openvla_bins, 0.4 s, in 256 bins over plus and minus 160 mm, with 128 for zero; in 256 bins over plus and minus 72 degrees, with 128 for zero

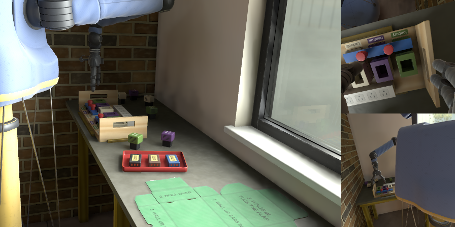R -436 -165 2199, -7 96 28, -9 -29 95, 127, tips 0 -76 177, 15 72 178, -15 73 178. Base. Camera 1518, 6 -96 -28

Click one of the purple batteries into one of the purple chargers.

151 118 168 130 101 119 166 128 134 129 128 117 128 128 116 128 128 128 128
